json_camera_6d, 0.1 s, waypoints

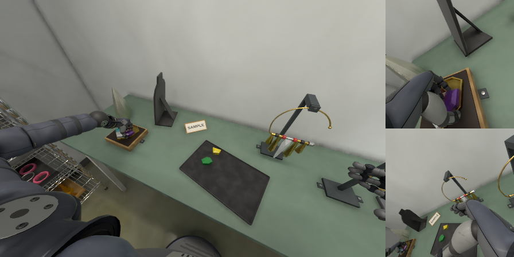R 354 118 256, -83 -14 54, 54 -46 70, 96, tips 15 -12 123, 21 106 124, 4 106 125, -13 107 122, -28 104 102. L -379 26 763, 0 71 70, -11 70 -71, 30, tips 15 -16 125, 15 -78 126, 7 -43 74, -10 -41 65, -22 -40 59. Base. Camera 619, 0 -71 -70
{"right": {"position": [0.354, 0.118, 0.256], "rotation": [-0.153, -0.875, -0.458, 0.541, -0.462, 0.702], "gripper": 0.096, "thumb": [0.015, -0.012, 0.123], "index": [0.021, 0.106, 0.124], "middle": [0.004, 0.106, 0.125], "ring": [-0.013, 0.107, 0.122], "little": [-0.028, 0.104, 0.102]}, "left": {"position": [-0.379, 0.026, 0.763], "rotation": [0.994, 0.080, -0.079, -0.113, 0.697, -0.708], "gripper": 0.030, "thumb": [0.015, -0.016, 0.125], "index": [0.015, -0.078, 0.126], "middle": [0.007, -0.043, 0.074], "ring": [-0.010, -0.041, 0.065], "little": [-0.022, -0.040, 0.059]}, "base": [0.000, 0.000, 0.000]}

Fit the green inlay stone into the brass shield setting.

{"right": {"position": [0.354, 0.117, 0.255], "rotation": [-0.153, -0.875, -0.459, 0.541, -0.463, 0.702], "gripper": 0.096, "thumb": [0.015, -0.012, 0.123], "index": [0.021, 0.106, 0.124], "middle": [0.004, 0.106, 0.125], "ring": [-0.013, 0.107, 0.122], "little": [-0.028, 0.104, 0.102]}, "left": {"position": [-0.379, 0.023, 0.763], "rotation": [0.994, 0.080, -0.079, -0.112, 0.697, -0.708], "gripper": 0.030, "thumb": [0.015, -0.016, 0.125], "index": [0.015, -0.078, 0.126], "middle": [0.007, -0.043, 0.074], "ring": [-0.010, -0.040, 0.066], "little": [-0.022, -0.040, 0.059]}, "base": [0.000, 0.000, 0.000]}
